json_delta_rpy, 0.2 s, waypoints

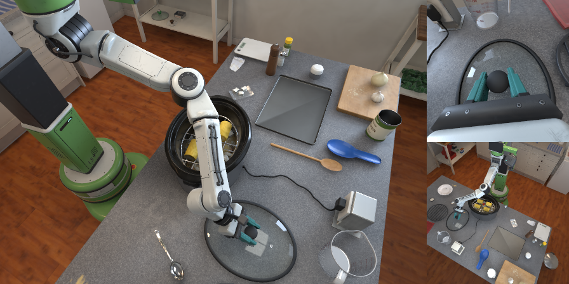R 980 -255 61, 75 -2 -66, -3 -100 0, 43. Base. Camera 941 -486 886, -20 54 -82, 95 31 -3

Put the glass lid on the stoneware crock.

{"arm": {"position": {"x": -0.1, "y": -0.4, "z": 0.0}, "grip": 0.31}, "base": {"forward": 0.0, "left": -0.3, "turn_left": 0.0}}
